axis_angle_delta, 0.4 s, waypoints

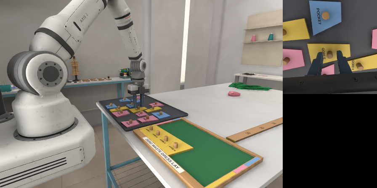R 506 192 34, 0 1 -100, 100 -9 0, 30. Base. Camera 54 -505 318, 54 80 -25, 83 -56 0

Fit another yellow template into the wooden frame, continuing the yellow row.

position: -0.1 0.0 -1.0; rotation: -0.08 0.93 0.36 0.1
base: 0.0 0.0 0.0
